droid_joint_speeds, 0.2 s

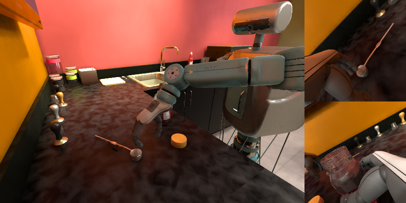R joints 71 16 -72 89 -145 26 -75, 569 142 70, -7 94 -35, 100 7 0, 61, tips 15 9 124, 22 85 125, 4 85 125. L joints 122 49 -119 85 69 -67 76, 630 382 69, -1 0 -100, -83 -56 1, 60, tips 15 -10 124, 21 -84 125, 4 -85 125. Torso joints 252. Camera 607 781 374, 2 -92 -39, -100 -2 -2

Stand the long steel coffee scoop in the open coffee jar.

[0.00, 0.00, 0.00, 0.01, -0.01, 0.00, 0.00, 0.52, 0.000, 0.000, 0.000, 0.000, 0.000, 0.000, 0.000, 0.000, 0.000, -0.23, -0.23, 0.15, -0.80, 0.25, 0.31, -0.74, 0.37, 0.000, 0.000, 0.000, 0.000, 0.000, 0.000, 0.000, 0.000, 0.000, 0.001]
